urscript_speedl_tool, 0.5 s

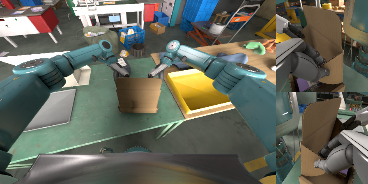R 99 398 303, 7 79 -61, -98 -4 -17, 0, tips 15 40 124, 21 51 125, 2 52 124. L -94 398 306, -9 79 -61, -98 4 20, 0, tips 15 -40 124, 21 -51 125, 3 -52 125. Base. Head 0 54. Camera 1378, 0 81 58, 100 0 0

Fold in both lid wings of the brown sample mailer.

speedl(in_tool([-0.051, -0.005, 0.004, -0.08, -0.05, -0.02]), a=5) # right
rq_move(255) # right
set_thumb([-0.011, -0.035, 0.028]) # right
set_index([0.001, 0.022, 0.018]) # right
set_middle([0.001, 0.011, 0.009]) # right
speedl(in_tool([-0.050, 0.012, 0.002, 0.08, -0.05, 0.02]), a=5) # left
rq_move(255) # left
set_thumb([-0.008, 0.033, 0.027]) # left
set_index([0.002, -0.021, 0.018]) # left
set_middle([0.000, -0.011, 0.006]) # left
set_base([0.000, 0.000, 0.000])
set_head([0.00, 0.00])
